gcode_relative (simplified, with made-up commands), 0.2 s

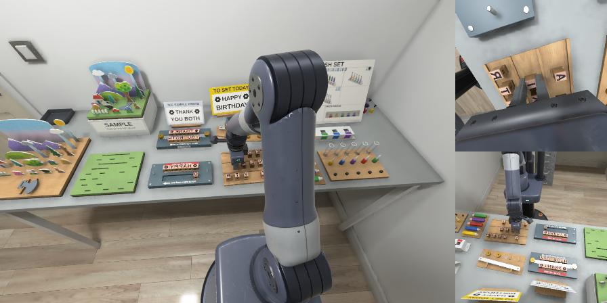R 463 83 31, 0 0 -100, 100 3 0, 19. Base. Camera 16 148 685, 62 -5 -78, -7 -100 0

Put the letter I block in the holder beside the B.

G91 G1 X-0.2 Y1.6 Z24.4 A0.0 B0.0 C0.0 S0.0
